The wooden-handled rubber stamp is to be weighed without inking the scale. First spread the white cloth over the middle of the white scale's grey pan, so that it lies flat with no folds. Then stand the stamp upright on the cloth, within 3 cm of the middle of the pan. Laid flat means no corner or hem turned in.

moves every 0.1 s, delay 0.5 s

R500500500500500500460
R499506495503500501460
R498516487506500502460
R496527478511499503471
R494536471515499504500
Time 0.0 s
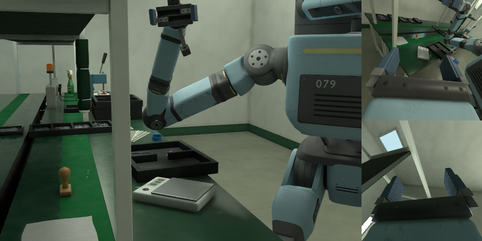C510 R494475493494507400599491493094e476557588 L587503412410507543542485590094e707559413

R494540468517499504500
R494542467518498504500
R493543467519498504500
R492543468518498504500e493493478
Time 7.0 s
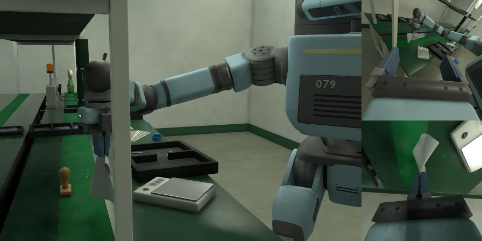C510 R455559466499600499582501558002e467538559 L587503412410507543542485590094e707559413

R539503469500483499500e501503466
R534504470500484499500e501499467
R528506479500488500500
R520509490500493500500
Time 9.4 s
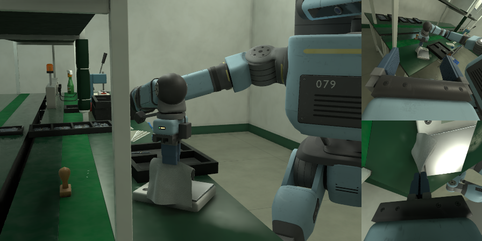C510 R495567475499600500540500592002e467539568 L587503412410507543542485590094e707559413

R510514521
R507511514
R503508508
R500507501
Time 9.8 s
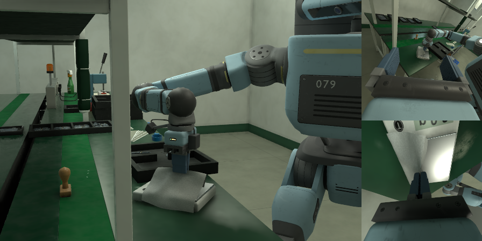C510 R501577488500600500540500592002e467538581 L587503412410507543542485590094e707559413

R498507495
R496507491
R496507490
R496506491
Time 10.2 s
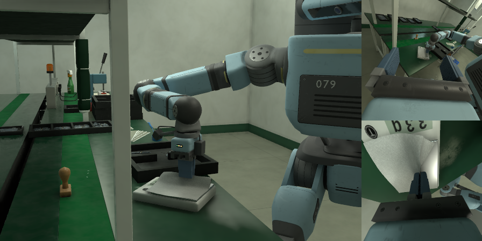C510 R504583496500600500540500592002e468536589 L587503412410507543542485590094e707559413

R496506493499500500511
R499504499
R503501506500500500525
R505501510
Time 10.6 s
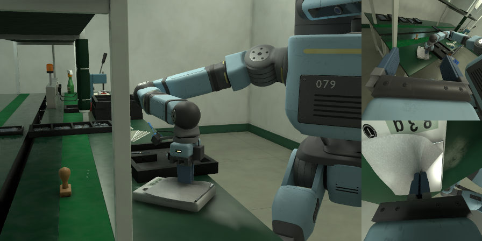C510 R503586494500600500540500592002e468537588 L587503412410507543542485590094e707559413

R505502511500500500513
R504501510
R504501509500500500504
R504502508
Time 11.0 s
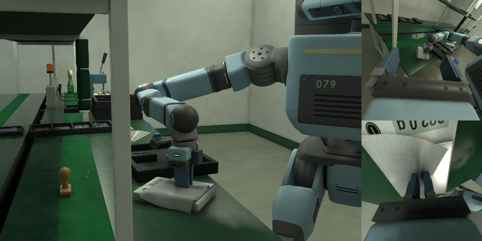C510 R502588492500600500540500592023e468539586 L587503412410507543542485590094e707559413

R503501506
R501498504
R500493502
R500485500
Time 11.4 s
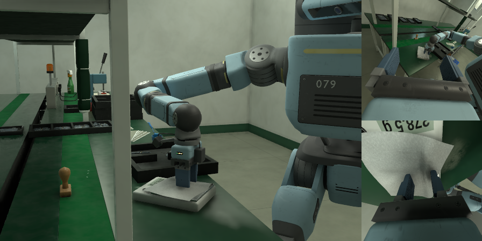C510 R504588496500600500540500592043e468537589 L587503412410507543542485590094e707559413

R500481500
R500487500
R500495500
hold
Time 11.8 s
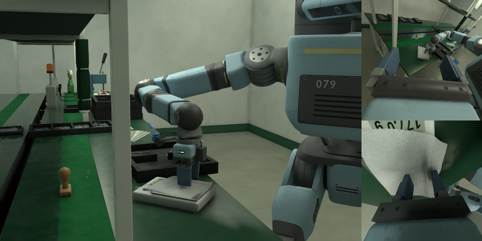C510 R505587499500600500540500592043e468536591 L587504412410507543542485590094e707559413

hold
R501505493
R501510486
R500513486
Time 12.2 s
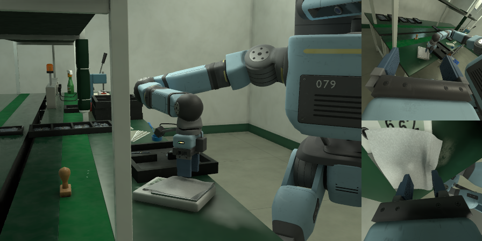C510 R505581499500600500540500592043e468534592 L587503412410507543542485590094e707559413

R500512491
R501510496
R501509499
R504505501500496500500
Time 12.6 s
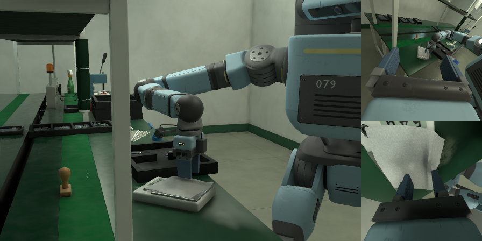C510 R506582497500600500540500592043e468535590 L587503412410507543542485590094e707559413

R507501503500492500500
R509501504500490500500
R509501504500490500500
R506501502500494500500
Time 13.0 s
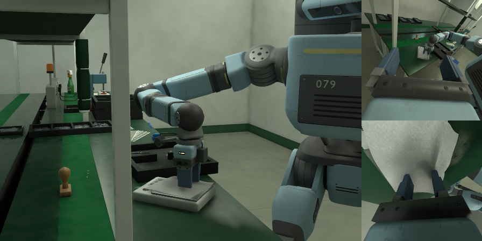C510 R506587493500600500540500592043e468539586 L587503412410507543542485590094e707559413

hold
hold
R500501501
hold
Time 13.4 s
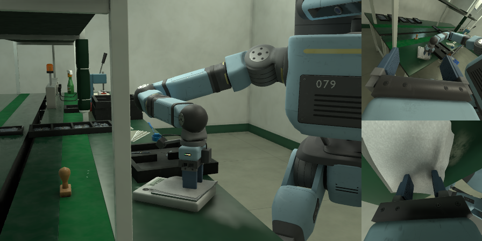C510 R509588494500600500529500596043e469540586 L587503412410507543542485590094e707559413

R500501501500499500500
R502501504500497500500
R504501507500495500500
R503501506
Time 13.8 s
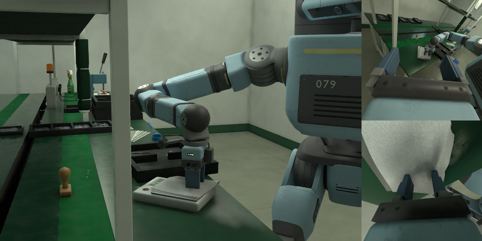C510 R510588495500600500526500597043e469540586 L587503412410507543542485590094e707559413

R501501503500498500500
hold
R500501500500500500500
R500501499
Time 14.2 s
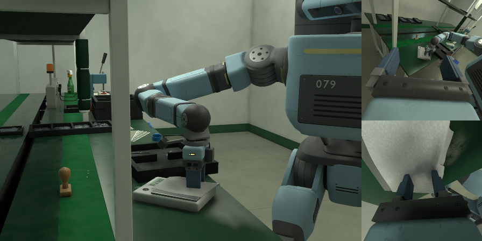C510 R511588496500600500523500597044e469540587 L587503412410507543542485590094e707559413

R499501496
R497501493
R496501491
R495501490
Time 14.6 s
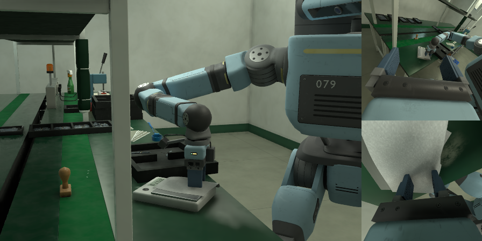C510 R511588497500600500520500598044e469539588 L587503412410507543542485590094e707559413

R495501490
R495501490
R495501490
R495501490
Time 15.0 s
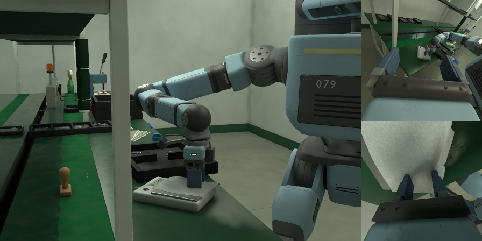C510 R510588495500600500520500598043e469540587 L587503412410507543542485590094e707559413

hold
hold
hold
hold
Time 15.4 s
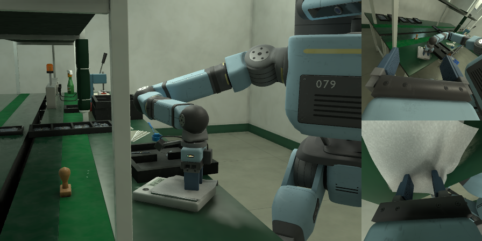C510 R508588491500600500520500598043e469541583 L587503412410507543542485590094e707559413

R499488499499499501516
R495474500499497503500
R482468502498492506500
R468470504497489508500
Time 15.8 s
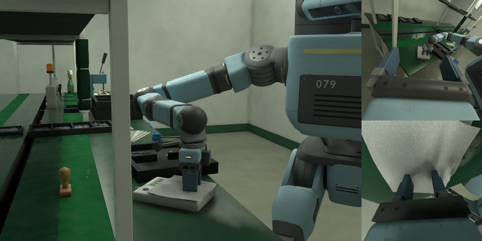C510 R508588489500600500520500598043e469542581 L587503412410507543542485590094e707559413

R457479506497488509500
R450488507497489509500
R447493508498490509500
R447494508498490510500
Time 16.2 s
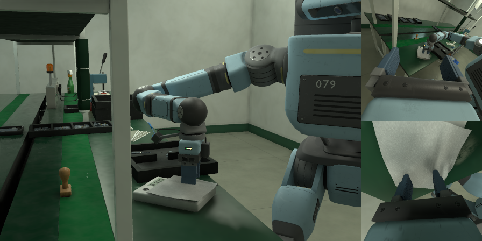C510 R506581489497600499516502599058e468540581 L587503412410507543542485590094e707559413

R447494507498489510500
R447495508499489509500
R447496508499490509500
R448496508499490510500
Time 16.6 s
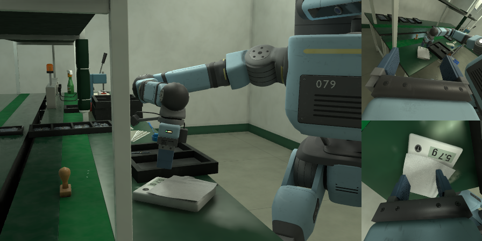C510 R486573491484598492498508600059e467531590 L587503412410507543542485590094e707559413

R448496507500490511500
R448497507500490510500
R448498508500491510500
R450499507500491510500
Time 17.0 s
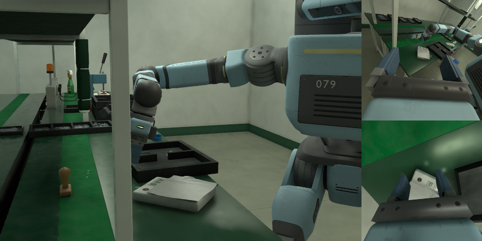C510 R463570495473595487481508598059e468523600 L587503412410507543542485590094e707559413

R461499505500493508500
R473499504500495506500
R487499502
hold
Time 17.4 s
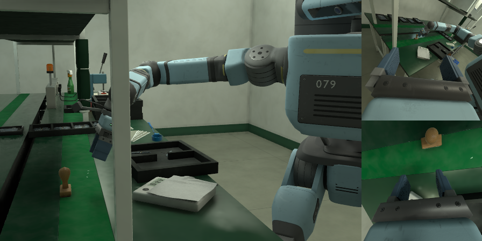C510 R439569498461590481465505594059e469519605 L587503412410507543542485590094e707559413

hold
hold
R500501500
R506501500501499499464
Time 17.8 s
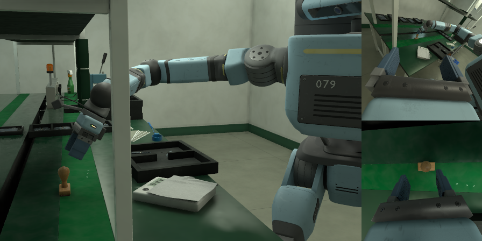C510 R424568500454586477456500590059e470518607 L587503412410507543542485590094e707559413

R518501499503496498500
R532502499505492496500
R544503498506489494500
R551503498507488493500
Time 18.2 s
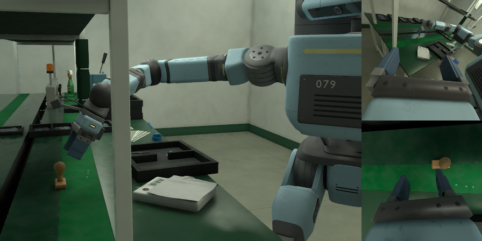C510 R424568500454586477456500590059e470518607 L587503412410507543542485590094e707559413

R553503498507488492500
R554504499507487492500
R554504499508487492500
R554503498508487492500
